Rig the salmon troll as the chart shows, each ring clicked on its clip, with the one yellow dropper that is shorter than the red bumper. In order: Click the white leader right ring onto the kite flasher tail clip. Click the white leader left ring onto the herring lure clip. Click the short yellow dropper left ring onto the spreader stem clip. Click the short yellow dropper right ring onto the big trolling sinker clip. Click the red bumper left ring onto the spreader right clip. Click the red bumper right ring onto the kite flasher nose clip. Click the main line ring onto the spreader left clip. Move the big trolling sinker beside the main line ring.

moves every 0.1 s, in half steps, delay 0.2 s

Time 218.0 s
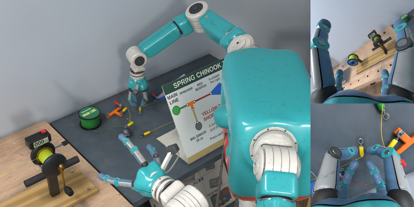C534 R470800687500600500433500575026t500480623i520500623m500520623r480500623e533714705 L473705486436507577576495564126t500573623i573500623m500427623r427500623e551754427

R502522504
R503518502
R502514501
R500512500
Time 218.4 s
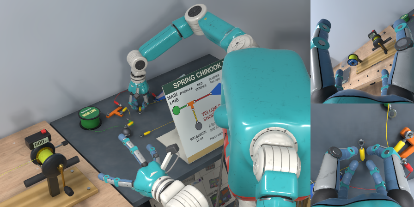C534 R471806689500600500433500574026t500480623i520500623m500520623r480500623e532717705 L473705486436507577576495564126t500573623i573500623m500427623r427500623e551754427

R501508498
hold
R502498501
hold
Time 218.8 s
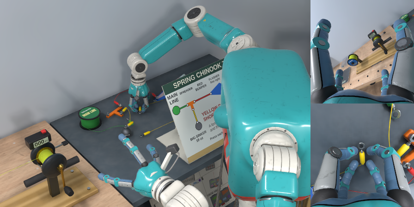C534 R471808688500600500433500574026t500480623i520500623m500520623r480500623e532718704 L473705486436507577576495564126t500573623i573500623m500427623r427500623e551754427

hold
Rt500505500i495500500m500495500r505500500
hold
Rt500505500i495500500m500494500r505500500
Rt500505500i495500500m500494500r505500500
Rt500505500i495500500m500494500r505500500
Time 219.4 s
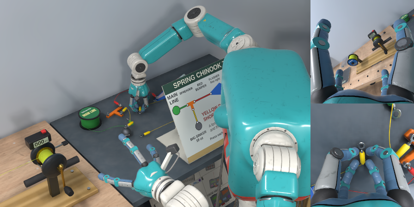C534 R471808689500600500433500574020t500484623i517500623m500517624r483500623e532718705 L473705486436507577576495564126t500573623i573500623m500427623r427500623e551754427

Rt500502499i497500499m500496498r503500499
Rt500508495i487500493m500487492r513500493
Rt500515490i479500486m500478485r521500486
Rt500518489i475500483m500475483r525500483
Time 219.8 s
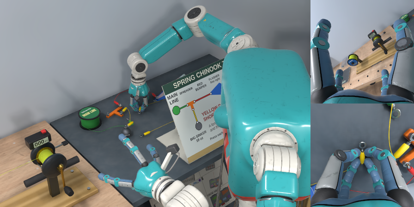C534 R471808689500600500433500574014t500486624i514500624m500514625r486500624e532718705 L473705486436507577576495564126t500573623i573500623m500427623r427500623e551754427

Rt500515491i479500486m500479486r521500486
Rt500513492m500479486
Ri478500485m500477485r522500485
Rr523500485
R502496497
R505488489500502500500
